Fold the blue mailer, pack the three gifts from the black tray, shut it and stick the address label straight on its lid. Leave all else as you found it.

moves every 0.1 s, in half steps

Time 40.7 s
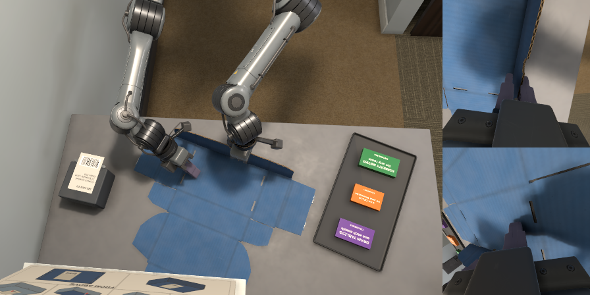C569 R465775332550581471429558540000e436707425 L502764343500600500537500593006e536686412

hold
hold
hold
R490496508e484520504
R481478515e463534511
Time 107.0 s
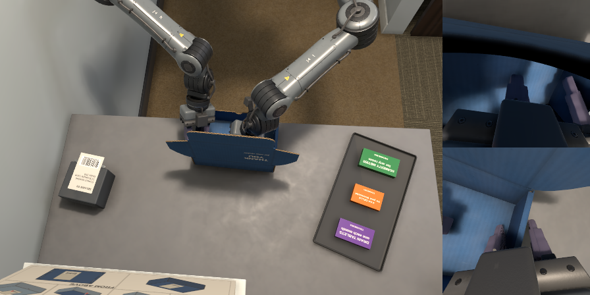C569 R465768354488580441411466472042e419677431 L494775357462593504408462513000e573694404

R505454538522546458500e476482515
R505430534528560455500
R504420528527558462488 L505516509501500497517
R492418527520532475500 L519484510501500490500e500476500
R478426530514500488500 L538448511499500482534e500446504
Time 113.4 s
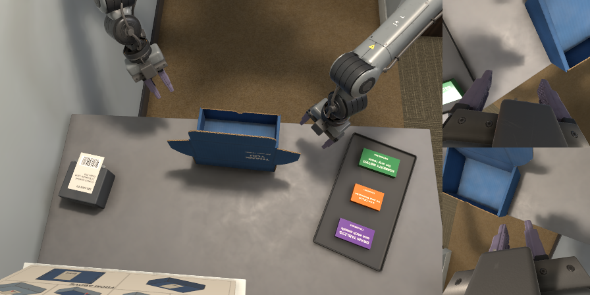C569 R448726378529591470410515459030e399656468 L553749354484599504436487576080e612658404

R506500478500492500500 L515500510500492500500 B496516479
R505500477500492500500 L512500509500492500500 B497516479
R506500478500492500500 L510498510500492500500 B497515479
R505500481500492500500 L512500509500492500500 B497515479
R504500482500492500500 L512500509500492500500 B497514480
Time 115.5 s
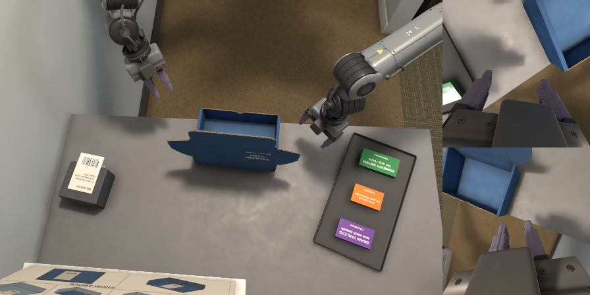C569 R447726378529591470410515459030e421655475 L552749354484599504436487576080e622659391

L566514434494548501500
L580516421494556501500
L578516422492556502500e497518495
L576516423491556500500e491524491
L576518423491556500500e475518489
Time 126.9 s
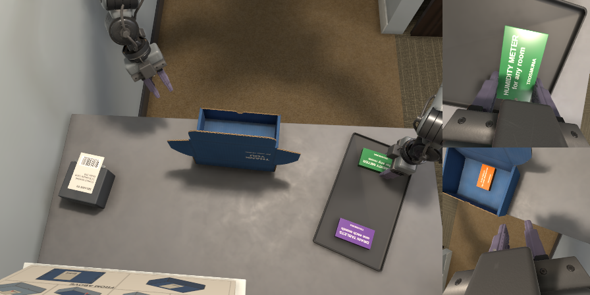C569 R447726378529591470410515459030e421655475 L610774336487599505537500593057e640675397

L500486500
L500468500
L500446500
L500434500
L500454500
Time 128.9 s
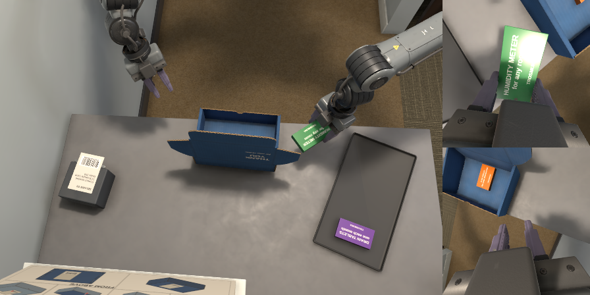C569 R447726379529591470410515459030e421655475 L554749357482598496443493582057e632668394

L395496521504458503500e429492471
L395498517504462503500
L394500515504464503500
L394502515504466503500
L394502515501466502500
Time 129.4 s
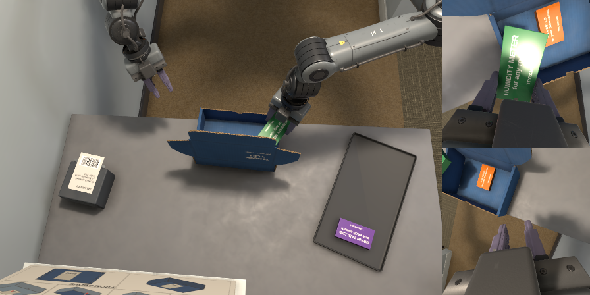C569 R447726378529591470410515459030e421655475 L525749362482598493418489557057e609668386

L395500513501466502500e401500491
L396500514502466503500e396496498
L395500513502466503500
L396502514501466502500
L397506516503466501500
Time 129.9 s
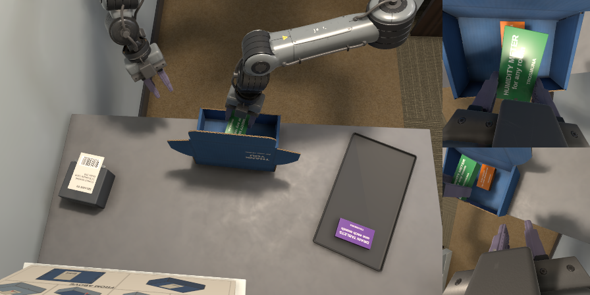C569 R447726378529591470410515459030e421655475 L499750365484598490406487530057e581669386

L407526513501470497500
L423552510500476491500
L457578505497486483500
L485594502496494480500
L500580500e454536523
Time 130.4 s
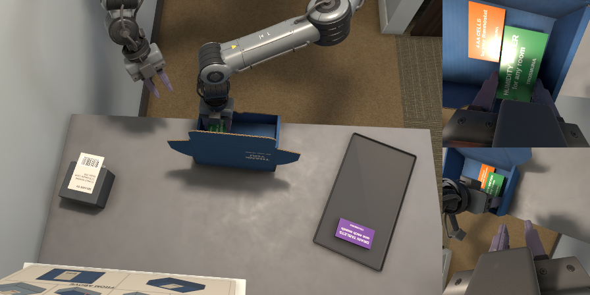C569 R447726379529591470410515459030e421655475 L482768368498599487401499511057e552679397

L503552498498502497500
L506530494
L503520498499500498512
L500510500
hold
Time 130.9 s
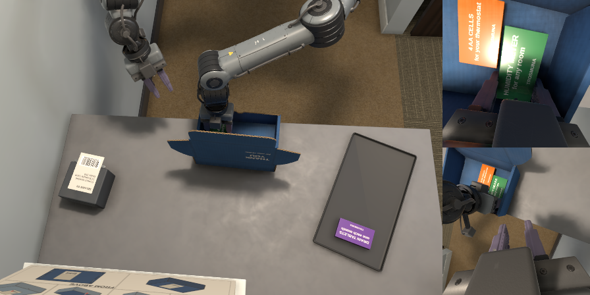C569 R447726379529591470410515459030e421655475 L482775368499599486401500512057e549683398

hold
hold
hold
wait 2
L500476500
L500448500499500503500
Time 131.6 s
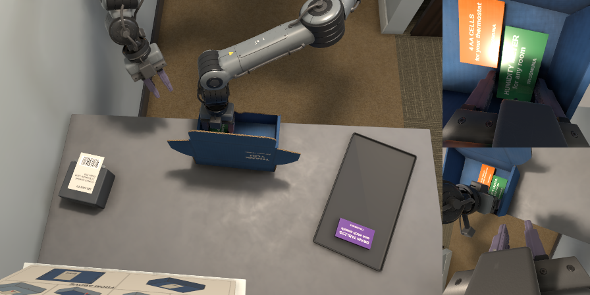C569 R447726379529591470410515459030e421655475 L482773368499599486401500512069e550682398

L503418498501500511500
L514404497503504517500
L540410494498512513500e589444462
L565430489493522504500
L588460486488532495500
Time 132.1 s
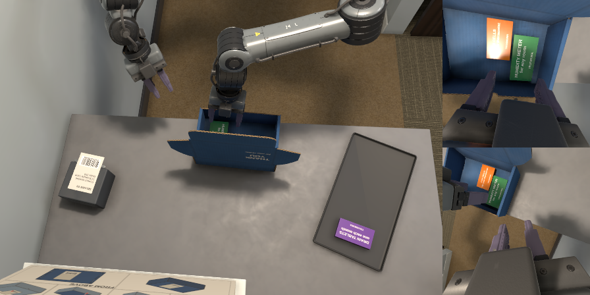C569 R447726378529591469410515459030e421655475 L490751366488598484403492521069e569669389

L604486481484538488500
L611498482482540485500
L608500481481540483500e588468494
L607500482481538483500e582456503
L608500481481538483500e588468506
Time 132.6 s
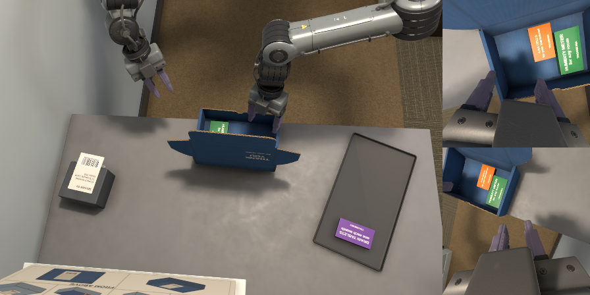C569 R447726378529591469410515459030e421655475 L517749362492596473415508552069e594661386

L608500481481540483500e596486508
L607500479482540485500e599494514
L606500476481540486500e603498521
L602500469480540484492
L586506448481538483500
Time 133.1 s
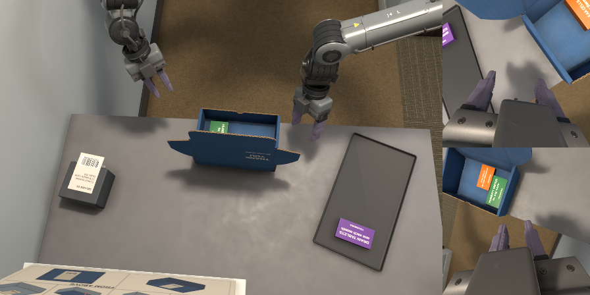C569 R447726378529591469410515459030e421655475 L549749355493590456447533578069e622660391

L567510424482536485481
L548514405483532486500
L534516396486530487478
L526516394487528489500
L526516394485528490490
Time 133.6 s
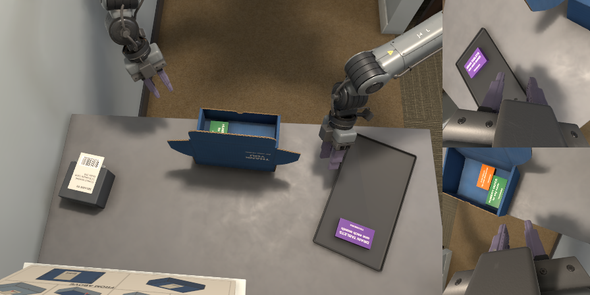C569 R447726378529591469410515459030e421655475 L562753330489584447477550584040e633666394

L526516394485528490500
L526516394485528490490
L523514393485528490500e484530488
L524516395485528490490e479532487
L522518396488528491500e465530483
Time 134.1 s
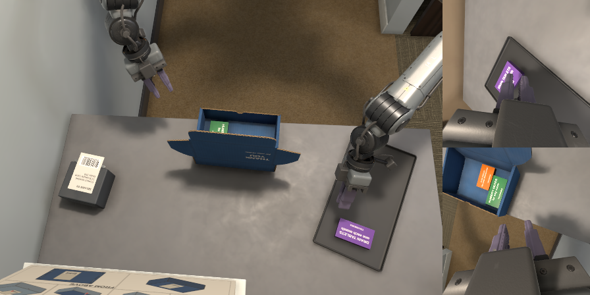C569 R447726378529591470410515459030e421655475 L569757301483578440505562579010e629673392

L521516397488526491497
L518512408486524492500
Re500498500 L515510423489520492495e456538486
L510510444493516495500e460536490
L504508466495510498500e470520491
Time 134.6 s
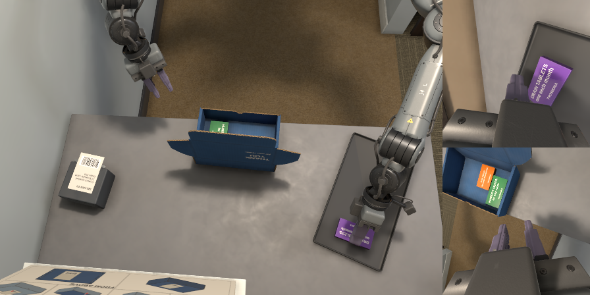C569 R447726378529591470410515459030e421655475 L575761278476574437525567569000e617681388

L499502482497504499500e480506497
Le493506499
hold
L501502502500500500500
hold
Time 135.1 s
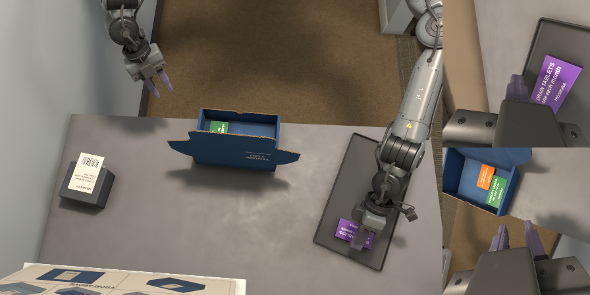C569 R447726378529591470410515459030e421655475 L575761276475573437527568568000e615683387

L499504498
L494526490
L491550484
L492554490
L500542500
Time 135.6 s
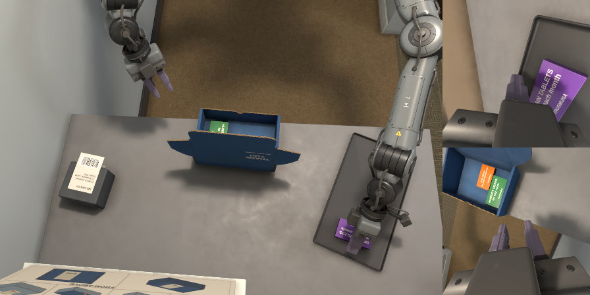C569 R447726378529591470410515459030e421655475 L574769274475573437527568568000e608690386

L507524508
L512510518
L517502539
L523500558e585464517
L527502570e586466523
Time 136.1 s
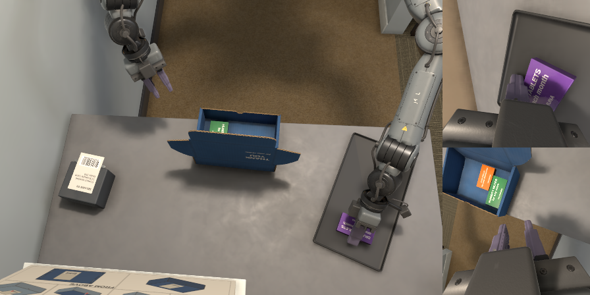C569 R447726378529591469410515459030e421655475 L578773282475573436527568568000e620687389

L525502571e579476527
L524504569e572482531
L526504568e566486532
L527504570e562490534
L528504567e559490536
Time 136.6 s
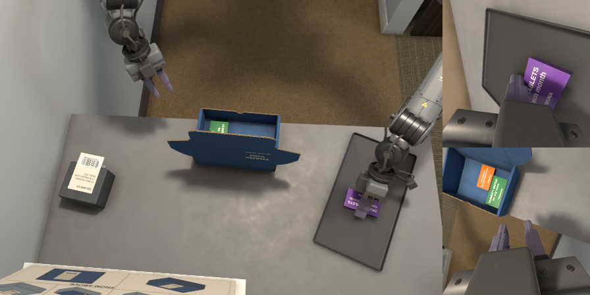C569 R447726378529591469410515459030e421655475 L585772300475573436527569568000e640682397

L524506560
L518504549
L513504536
L508496523503500501540
L507468508506500499540
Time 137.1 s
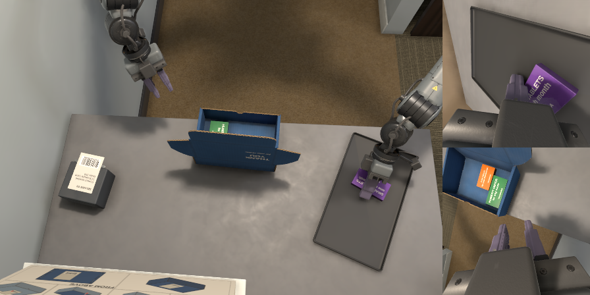C569 R447726378529591470410515459030e421655475 L590773313475573437527568568000e650681405

L504440500516500496540
L512446505535502492540
L519468514551504490540
L524480523560504489540e433462453
L527482528562504488540
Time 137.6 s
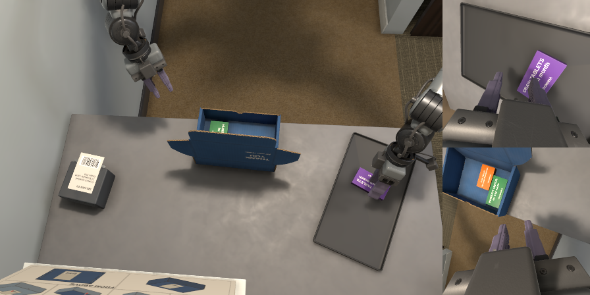C569 R447726378529591470410515459030e421655475 L594762316480592467533538586053e644674400

L529482527561504487528
L524482528559504488500
L510486517537502493500e403486460
L498492505
hold
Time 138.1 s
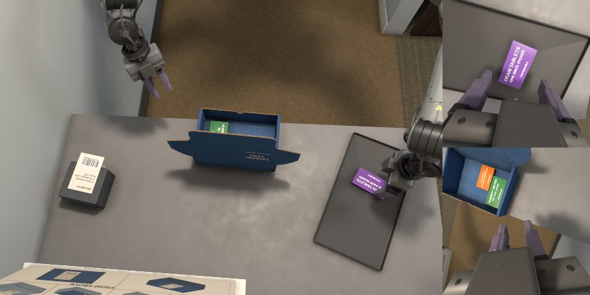C569 R447726378529591469410515459030e421655475 L598758321486599505537501593081e622669389

hold
L506530490500520500500
L509560483500538500500e449546482
L507566492500528500500e461556487
L503556498499510498465e478548494
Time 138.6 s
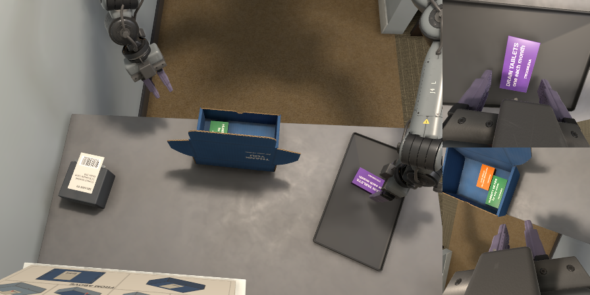C569 R447726378529591470410515459030e421655475 L600768320488599508553500585081e614677387

L504540500
L499524498500500500460
L499510498500500500460
L500504500500500500460
hold
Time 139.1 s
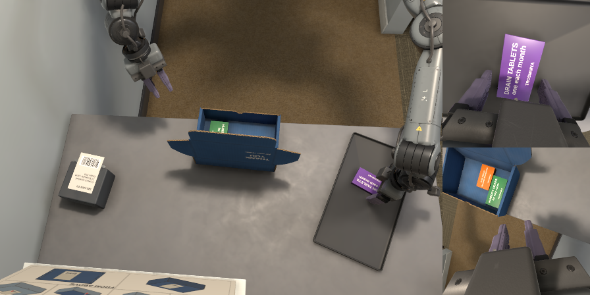C569 R447726378529591470410515459030e421655475 L600775320488599508554500584081e612681386

hold
L500500500500500500460
L499500498500500500460
L500500500500500500490
L500498500500500500490
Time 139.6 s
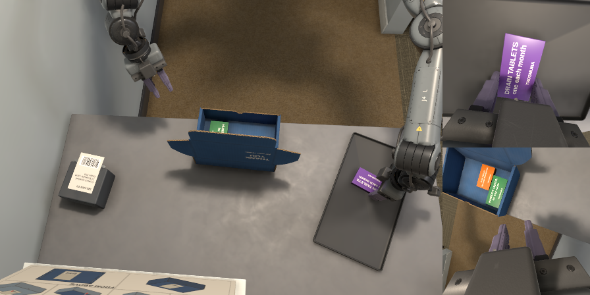C569 R447726378529591470410515459030e421655475 L600775320488599508554500584055e612682386

L500484500500500500490
L500468500
L500446500
L500434500
L500454500
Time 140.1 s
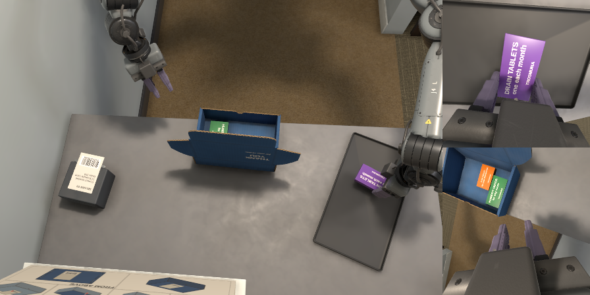C569 R447726378529591470410515459030e421655475 L600764320488599507553500584055e615675387

hold
L499500503
hold
hold
hold
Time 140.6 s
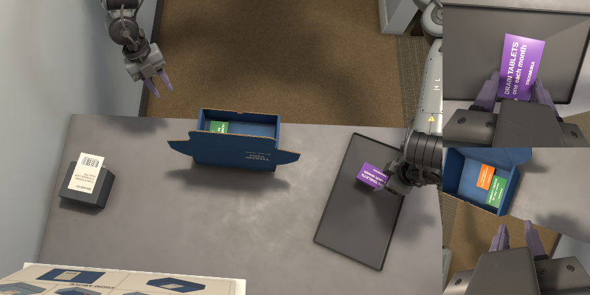C569 R447726379529591470410515459030e421655475 L600762320488599508554500584055e615674387

L485466510501488502500
L469438526501474502500
L448448542503460501500
L432476558505446502500e559480524
L422490566506440503500e555488525
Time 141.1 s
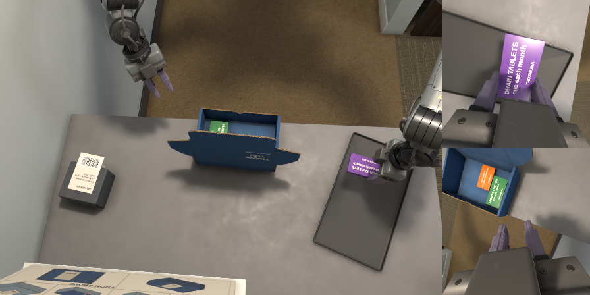C569 R447726378529591470410515459030e421655475 L590752328486599505526499596055e627668392

L419492568505438504500e543500520
L421492564505438504500
L423492563506438503500
L422494566506438503500
L421494564506438503500
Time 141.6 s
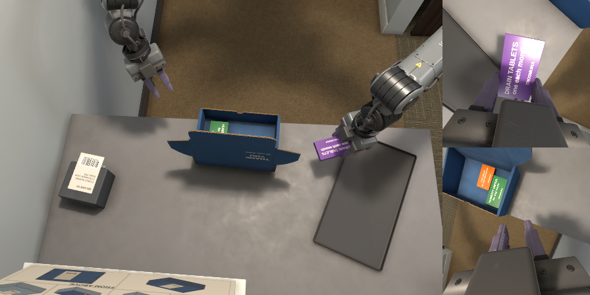C569 R447726378529591470410515459030e421655475 L571751345482598500474495596055e635670395

L418494559506438503500e486502492
L414496552506440503500e469496485
L408496540505442504500
L405498530504444503500
L401500520504448503500
